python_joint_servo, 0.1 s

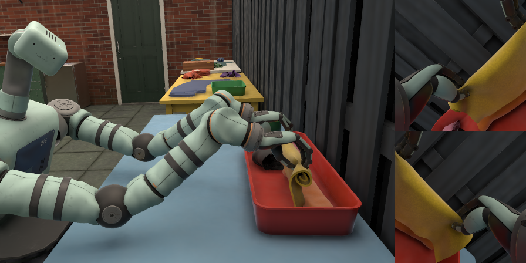R joints 89 6 7 62 6 -72 37, 834 -97 139, 53 -2 -85, 85 -2 53, 8, tips 12 29 104, 17 49 105, 3 50 105. L joints 91 6 5 59 6 -69 36, 838 74 143, 54 0 -84, -84 2 -54, 7, tips 14 -30 104, 18 -49 105, 4 -50 105. Torso joints 89. Base. Camera 640 -767 425, -5 96 -29, 100 4 -4
right.servo_j([1.556, 0.105, 0.129, 1.083, 0.103, -1.254, 0.638])
right.gripper.move(0.008)
right.move_thumb(0.012, 0.029, 0.104)
right.move_index(0.017, 0.049, 0.105)
right.move_middle(0.003, 0.050, 0.105)
left.servo_j([1.589, 0.102, 0.094, 1.026, 0.111, -1.204, 0.636])
left.gripper.move(0.007)
left.move_thumb(0.014, -0.030, 0.104)
left.move_index(0.018, -0.049, 0.105)
left.move_middle(0.004, -0.050, 0.105)
torso.move(0.089)
base.move(0.000, 0.000, 0.000)

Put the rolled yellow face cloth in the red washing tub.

right.servo_j([1.565, 0.108, 0.127, 1.062, 0.100, -1.241, 0.640])
right.gripper.move(0.000)
right.move_thumb(0.014, 0.038, 0.101)
right.move_index(0.017, 0.043, 0.102)
right.move_middle(0.004, 0.047, 0.103)
left.servo_j([1.593, 0.107, 0.094, 1.015, 0.113, -1.196, 0.633])
left.gripper.move(0.000)
left.move_thumb(0.014, -0.040, 0.101)
left.move_index(0.018, -0.041, 0.103)
left.move_middle(0.004, -0.048, 0.104)
